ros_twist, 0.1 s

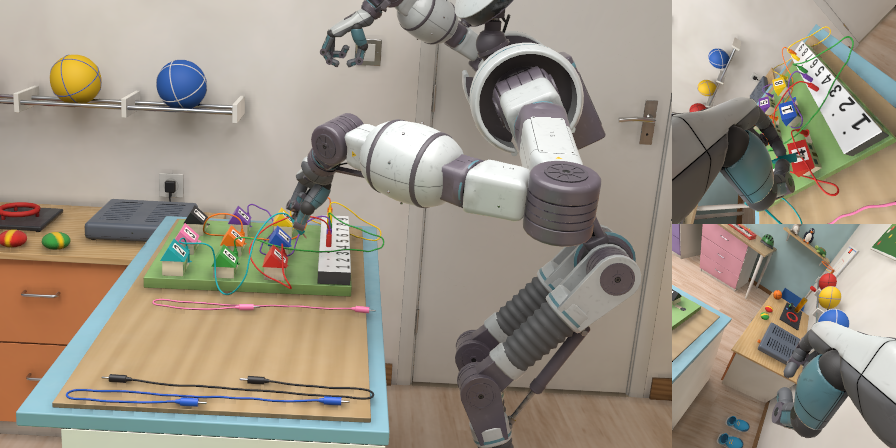R 525 -450 401, 0 0 -100, 100 0 0, 8, tips 24 39 134, 26 79 135, 9 55 93. L 547 371 159, 40 9 -91, -23 97 -1, 0, tips 25 -45 133, 28 -71 135, 9 -55 79. Base. Camera 322 2113 688, 8 -96 -28, -99 -9 5

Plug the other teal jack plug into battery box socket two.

right_twist: {linear: {x: 0.000, y: 0.000, z: 0.000}, angular: {x: 0.00, y: 0.00, z: 0.00}}
right_gripper: {position: 0.008}
right_thumb: {thumb_x: 0.000, thumb_y: 0.000, thumb_z: 0.000}
right_index: {index_x: 0.000, index_y: 0.000, index_z: 0.000}
right_middle: {middle_x: 0.000, middle_y: 0.000, middle_z: 0.000}
left_twist: {linear: {x: -0.036, y: -0.066, z: 0.001}, angular: {x: 0.04, y: -0.19, z: -0.72}}
left_gripper: {position: 0.000}
left_thumb: {thumb_x: 0.000, thumb_y: 0.000, thumb_z: 0.000}
left_index: {index_x: 0.000, index_y: 0.000, index_z: 0.000}
left_middle: {middle_x: 0.000, middle_y: 0.000, middle_z: 0.000}
cmd_vel: {linear: {x: 0.000, y: 0.000}, angular: {z: 0.00}}
